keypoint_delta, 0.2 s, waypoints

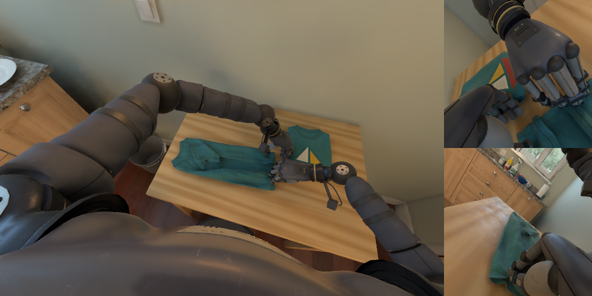R 200 625 210, -40 91 9, -89 -41 20, 0, tips 15 44 124, 22 50 125, 4 51 127, -12 47 122, -28 49 109. L 221 612 315, -5 100 1, -98 -5 22, 40, tips 15 -20 124, 21 -74 126, 4 -75 125, -12 -75 122, -28 -77 109. Camera 1432, 0 87 49, 100 0 0

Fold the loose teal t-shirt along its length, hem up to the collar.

R500500500t506538476i496476488m502485491r500501500l500501500 L498511501498501501507500499t500500500i500500500m500500500r500500500l500500500
